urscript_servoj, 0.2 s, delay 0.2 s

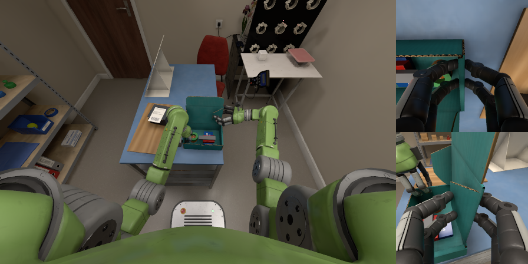R joints 17 -4 71 22 107 -111 33, 584 -107 989, 25 91 -34, 97 -26 1, 20, tips 19 -20 145, 18 16 144, -18 16 144, -18 -16 144. L joints -17 -20 62 70 45 -130 -32, 488 81 903, 17 -1 -98, 9 100 0, 2, tips 19 8 145, 18 -10 145, -18 -9 145, -18 10 146. Torso joints 736. Base. Head 0 57. Camera 104 -1 1569, 54 0 -84, 0 -100 0
servoj([0.3022, -0.0742, 1.2364, 0.3782, 1.8592, -1.9419, 0.5758]) # right
rq_move(214) # right
set_thumb([0.019, -0.020, 0.145]) # right
set_index([0.018, 0.016, 0.144]) # right
set_middle([-0.018, 0.016, 0.144]) # right
set_ring([-0.018, -0.016, 0.144]) # right
servoj([-0.3025, -0.3407, 1.0896, 1.2257, 0.7769, -2.2650, -0.5508]) # left
rq_move(250) # left
set_thumb([0.019, 0.008, 0.145]) # left
set_index([0.018, -0.010, 0.145]) # left
set_middle([-0.018, -0.009, 0.145]) # left
set_ring([-0.018, 0.010, 0.146]) # left
set_torso([0.736])
set_base([0.000, 0.000, 0.0000])
set_head([0.0016, 0.9984])

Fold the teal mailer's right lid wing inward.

servoj([0.3024, -0.0747, 1.2370, 0.3786, 1.8592, -1.9413, 0.5743]) # right
rq_move(253) # right
set_thumb([0.019, -0.010, 0.143]) # right
set_index([0.018, 0.005, 0.141]) # right
set_middle([-0.018, 0.006, 0.142]) # right
set_ring([-0.018, -0.006, 0.141]) # right
servoj([-0.3011, -0.3423, 1.0905, 1.2277, 0.7807, -2.2665, -0.5572]) # left
rq_move(255) # left
set_thumb([0.018, -0.020, 0.126]) # left
set_index([0.017, 0.032, 0.115]) # left
set_middle([-0.019, 0.030, 0.117]) # left
set_ring([-0.019, -0.035, 0.110]) # left
set_base([0.000, 0.000, 0.0003])
